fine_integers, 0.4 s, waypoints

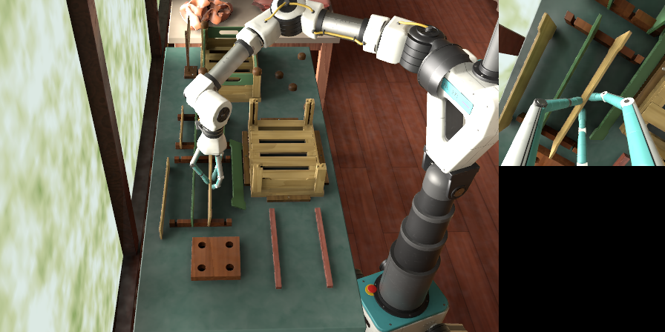R 594 -337 46, 7 -2 -100, -94 32 -7, 17, tips 0 -4 197, 16 11 200, -17 11 200. Base. Camera 949 829 1328, -27 -65 -71, -93 36 2
59440,-33654,4636,-18036,25231,-896,1670,0,-440,19736,1638,1093,19989,-1696,1090,19993,0,0,0

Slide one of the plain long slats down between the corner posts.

57455,-33828,12404,-18057,25273,-808,1398,0,-149,19637,1646,932,19972,-1662,973,19975,-13,-4,-2
